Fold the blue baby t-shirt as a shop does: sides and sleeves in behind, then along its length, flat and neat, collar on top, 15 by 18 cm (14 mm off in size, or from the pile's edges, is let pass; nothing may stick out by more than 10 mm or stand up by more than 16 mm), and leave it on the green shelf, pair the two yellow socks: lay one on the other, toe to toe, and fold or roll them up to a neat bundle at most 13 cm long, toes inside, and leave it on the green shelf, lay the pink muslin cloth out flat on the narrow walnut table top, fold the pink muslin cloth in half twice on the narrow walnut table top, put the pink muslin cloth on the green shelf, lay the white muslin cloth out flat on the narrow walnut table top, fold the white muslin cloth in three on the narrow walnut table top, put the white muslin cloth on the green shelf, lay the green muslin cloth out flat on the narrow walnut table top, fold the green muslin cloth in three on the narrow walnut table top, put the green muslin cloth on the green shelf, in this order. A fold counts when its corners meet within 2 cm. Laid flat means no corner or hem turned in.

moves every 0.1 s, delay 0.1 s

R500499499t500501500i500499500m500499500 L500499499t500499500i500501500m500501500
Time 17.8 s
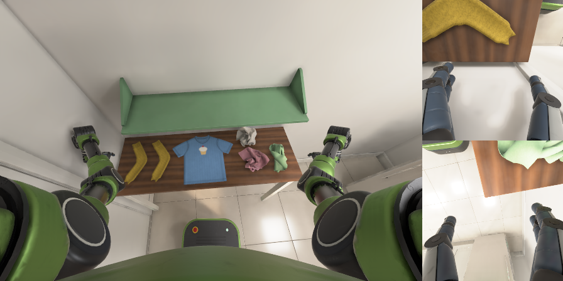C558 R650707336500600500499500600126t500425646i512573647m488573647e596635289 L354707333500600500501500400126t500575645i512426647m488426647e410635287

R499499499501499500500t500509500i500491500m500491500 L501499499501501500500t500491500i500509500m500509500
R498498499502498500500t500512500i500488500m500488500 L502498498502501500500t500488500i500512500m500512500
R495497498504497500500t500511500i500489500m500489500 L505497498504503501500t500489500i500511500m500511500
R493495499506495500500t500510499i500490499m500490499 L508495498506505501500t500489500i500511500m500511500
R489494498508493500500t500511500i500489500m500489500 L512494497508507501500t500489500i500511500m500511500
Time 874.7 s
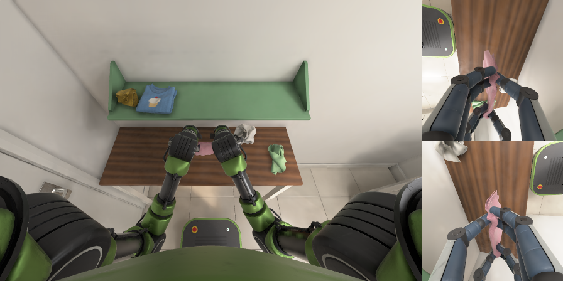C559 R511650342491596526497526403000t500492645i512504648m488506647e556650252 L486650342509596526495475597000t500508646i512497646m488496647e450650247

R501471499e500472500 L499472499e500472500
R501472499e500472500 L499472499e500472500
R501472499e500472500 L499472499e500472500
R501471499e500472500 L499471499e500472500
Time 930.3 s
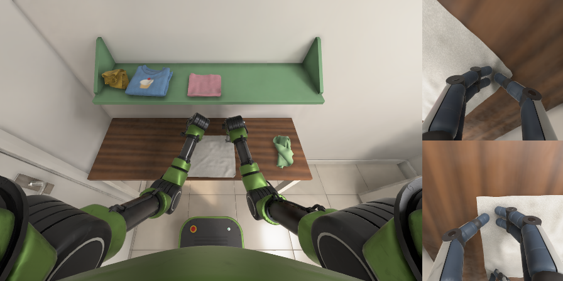C559 R523701376500600500506500400007t500487645i512511646m488511646e545651275 L473701375500600500440500580004t500511645i512491646m488490646e455649280

R500501500m500497499
Rt500501500m500499500 L499502499
Rt500499500
Rt500498501i500501501m500501501
L499501499t500502501
R500496500t500493501i500507501m500507501 L499498499t500507501i500493501m500493501
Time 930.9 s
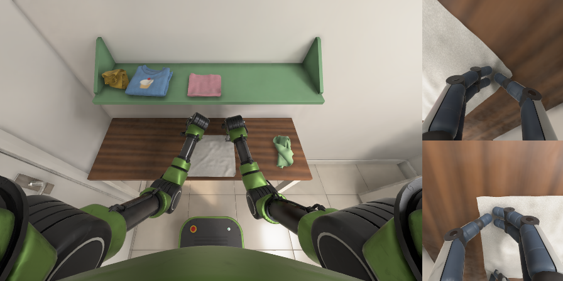C559 R523701376500600500507500400001t500490644i512508646m488509646e545651275 L473701375500600500440500580004t500511645i512491646m488490646e455649279

R500493499t500482502i500518502m500518502 L499494499t500517501i500483501m500483501
R500487499t500476501i500524501m500521501 L499488499501501500500t500522501i500479501m500479501
R500482498501500501500i500521500m500520500 L500483498501502500500t500519500i500480500m500481500
R500480494503501502500 L500480495503506500500
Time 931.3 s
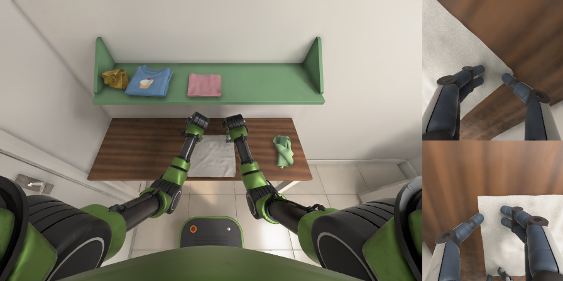C558 R526697381500600500505500400042t500469646i512529647m488527647e546650279 L476697380500600500442500581042t500531646i512472647m488471647e456648284

R500480489505503503500t500495500 L499480490505511499500
R501481480507504503500t500498500i500502500m500503500 L498481481507515499500t500501500
R501481472508505503500 L496481473509517498500
R501483463508505503500 L495483465509518498500
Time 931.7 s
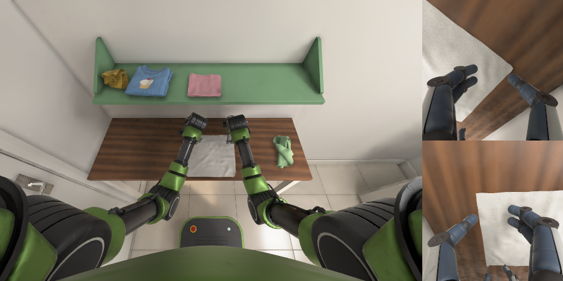C558 R526691376497600507501507400052t500465645i512534647m488534647e547653272 L475691376502600507454495588053t500535646i512466647m488466647e453652276

R501486458508505504500 L495485460510519498500
R501491456508505504500 L495490458510518499500
R502495456509504503500 L496494458510517499500
R501498455509503502500 L497498457509514500500
